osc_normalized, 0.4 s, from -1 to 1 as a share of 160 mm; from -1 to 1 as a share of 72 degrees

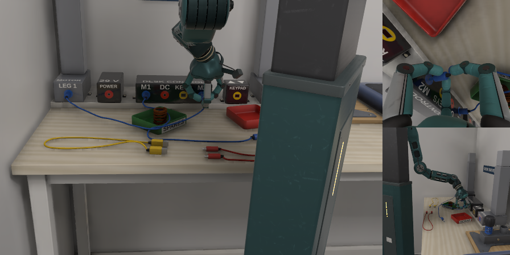R 254 -355 816, 12 -18 -98, 45 89 -11, 16, tips 0 -16 136, 15 8 136, -14 8 136. Base. Camera -233 637 1189, 43 -82 -38, -88 -48 4

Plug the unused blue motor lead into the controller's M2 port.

[0.022, -0.034, -0.003, 0.000, 0.000, 0.000, 1.00, 0.000, 0.093, -0.079, -0.108, -0.059, -0.117, 0.106, -0.061, -0.118, 0.000, 0.000, 0.000]
